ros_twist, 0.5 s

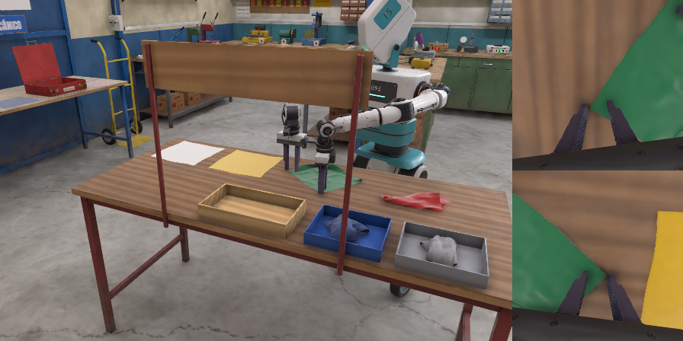R 523 -161 816, -1 3 -100, 30 -95 -3, 38. L 593 72 816, -3 -1 -100, -88 -47 3, 38. Base. Camera 1794 982 1523, -62 -68 -39, -74 68 0

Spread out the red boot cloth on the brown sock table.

right_twist: {linear: {x: 0.000, y: 0.000, z: -0.013}, angular: {x: 0.00, y: 0.00, z: 0.00}}
right_gripper: {position: 0.038}
left_twist: {linear: {x: 0.000, y: 0.000, z: -0.014}, angular: {x: 0.00, y: 0.00, z: 0.00}}
left_gripper: {position: 0.038}
cmd_vel: {linear: {x: 0.000, y: 0.000}, angular: {z: 0.000}}
